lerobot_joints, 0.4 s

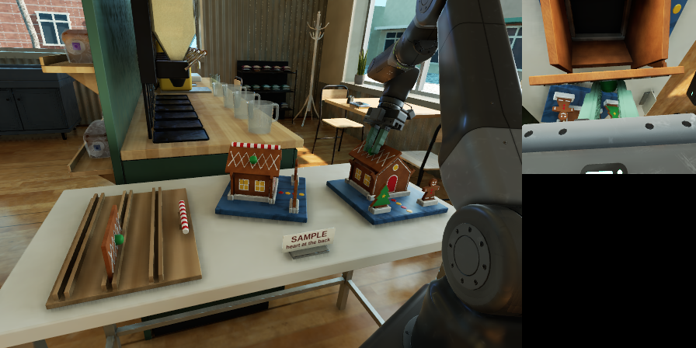R joints 43 53 53 18 94 58, 481 -385 158, -3 44 -90, -97 20 13, 21. Torso joints 441. Base. Camera 44 390 429, 71 -57 -41, -61 -79 4
{"j1.pos": 43.0, "j2.pos": 52.6, "j3.pos": 52.7, "j4.pos": 17.8, "j5.pos": 94.0, "j6.pos": 58.5, "grip.pos": 19, "t1.pos": 441.2, "forward.pos": 0.0, "left.pos": 0.0, "turn_left.pos": 0.0}

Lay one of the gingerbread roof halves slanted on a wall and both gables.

{"j1.pos": 42.9, "j2.pos": 53.2, "j3.pos": 53.2, "j4.pos": 17.4, "j5.pos": 93.0, "j6.pos": 58.5, "grip.pos": 14, "t1.pos": 441.3, "forward.pos": -0.1, "left.pos": -0.1, "turn_left.pos": 0.0}
